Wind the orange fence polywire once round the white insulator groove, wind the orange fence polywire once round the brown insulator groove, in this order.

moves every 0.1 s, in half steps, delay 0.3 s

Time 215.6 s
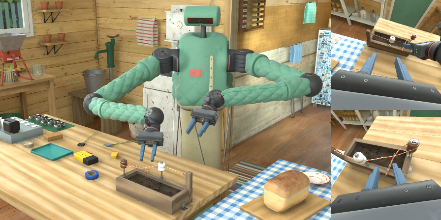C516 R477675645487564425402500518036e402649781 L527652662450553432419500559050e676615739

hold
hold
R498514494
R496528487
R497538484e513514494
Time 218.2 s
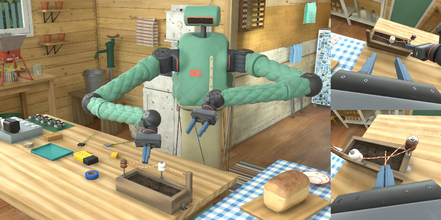C516 R475676648490564424401500513001e399648785 L527652662450553432419500559050e676615739

R491498526500494500500
R495500516
R503498510500498500500
hold
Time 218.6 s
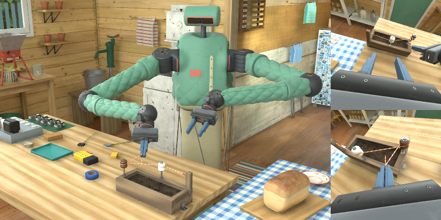C516 R472674654494563423400500508001e393646791 L527652662450553432419500559050e676615739

hold
hold
hold
hold
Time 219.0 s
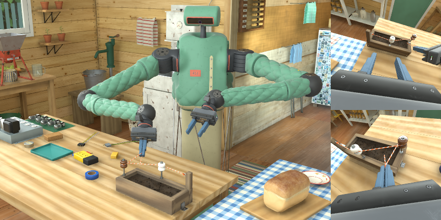C516 R472674655494563423400500508001e393646791 L527652661450553432419500559050e676615739

R494500508500496500500
R483500514498492501500e481492521
R469500520498488501500
R461500523498484501500
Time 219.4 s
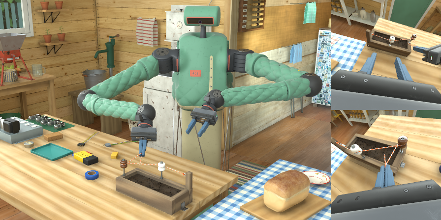C516 R472674655494563423400500508001e393646791 L527652662450553432419500559050e676615739

R450502520500480500500
R440502515499476498500
R437502507497476499500
R439502499498476501500e475474533
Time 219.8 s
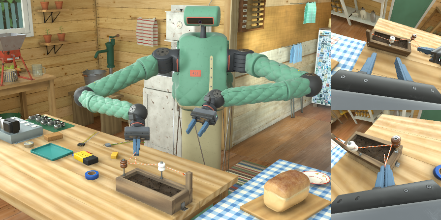C516 R463674659503563422400500495001e384642802 L527652662450553432419500559050e676615739

R441500487498476501500e483470518
R443498478500476500500e492480507
R448500470500476500500e501488491
R457500463499474498500
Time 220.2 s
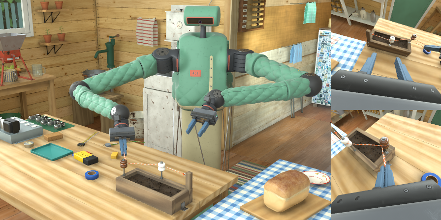C516 R449675658517562423403500478001e377636810 L527652661450553432419500559050e677615739

R466498458499474498500
R473498454500476500500
R480502452501476502500
R490502451498476501500
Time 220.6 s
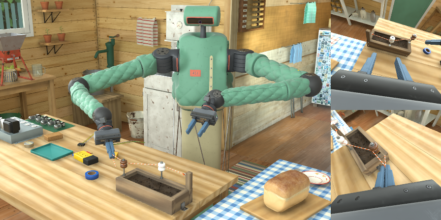C516 R439675650532561428408501460001e378632809 L527652662450553432419500559050e676615739

R499506450498476501500
R506514452500476500500
R514518451500476500500
R521522455498476501500
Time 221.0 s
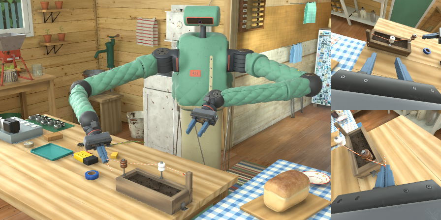C516 R435675640543561434416500446001e382635802 L527652661450553432419500559050e677615739

R530524463499476503500
R535522470501476502500
R535518478500480500500
R533512485498484501500
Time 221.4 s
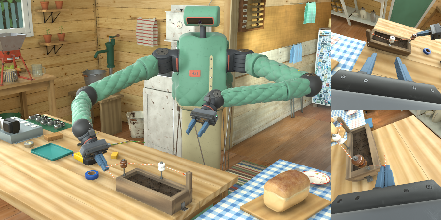C516 R438680630555561443427500431001e392640790 L527652661450553432419500559050e677615739

R527508493498486501500
R522504497501488502500
R516504499501490502500
R512500498500494500500
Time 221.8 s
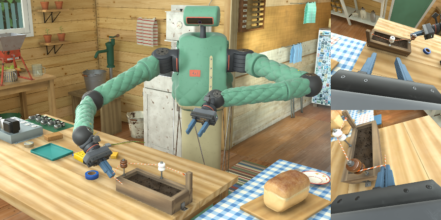C516 R445684625562561451438500421001e401644780 L527652662450553432419500559050e677615740

R506500500
hold
hold
hold
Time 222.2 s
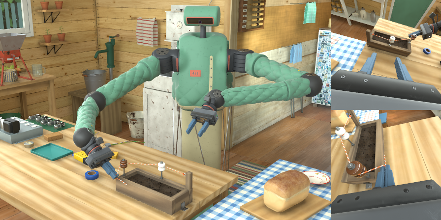C516 R448684624565561455443500418001e405645777 L528652662450553432419500559050e677615740

hold
R503498503500498500519
hold
hold
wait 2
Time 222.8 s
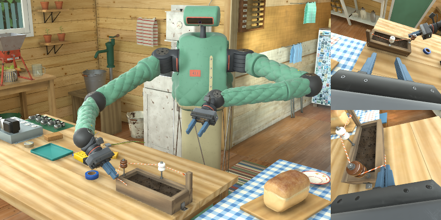C516 R448685624566561456444501417005e405645776 L527652662450553432419500559050e677615740

R496494506
R483486514498502501500
R468474525
R456464533499502498500
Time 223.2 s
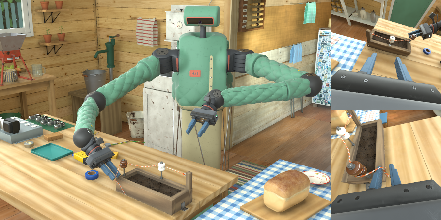C516 R448684625566561456444501417020e405645777 L527652661450553432419500559050e677615739

R449450537499504496500
R439440545497504497530
R437430547497504497500
R441426544496502495500
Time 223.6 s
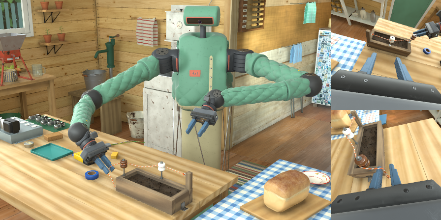C516 R440679629565560454443500418020e400643781 L527652662450553432419500559050e677615739

R447428538496502495500
R454432534
R468448525499502498500
R485476513
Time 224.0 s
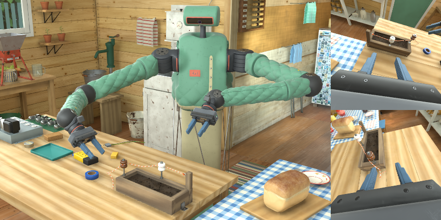C516 R426662639566557451440500420050e387637795 L528652662450553432419500559050e677615740

hold
hold
hold
hold
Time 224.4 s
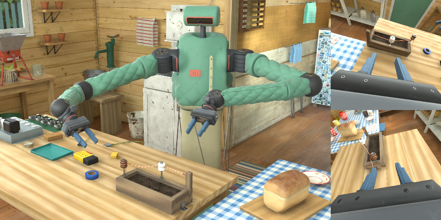C516 R421656642566556450439500420050e385635798 L527652662450553432419500559050e677615740

hold
hold
R503498503
R503498503
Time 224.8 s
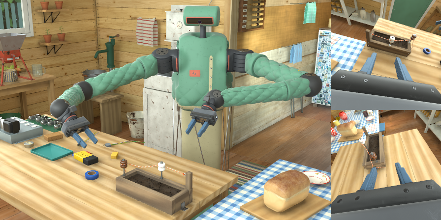C516 R421656642566556450439500420050e385635798 L527652662450553432419500559050e677615739

hold
hold
hold
hold
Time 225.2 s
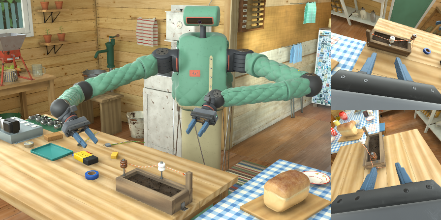C516 R421656643566556450440500420050e385635798 L527652662450553432419500559050e677615740

hold
hold
hold
hold
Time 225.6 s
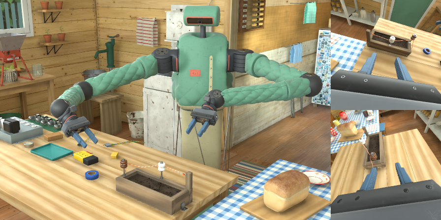C516 R421656643566556450440500420050e385635798 L527652661450553432419500559050e677615740

hold
hold
hold
hold
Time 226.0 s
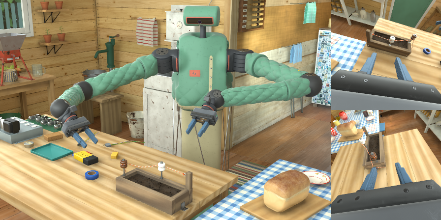C516 R421656643566556450440500420050e385635798 L527652662450553432419500559050e677615740

done
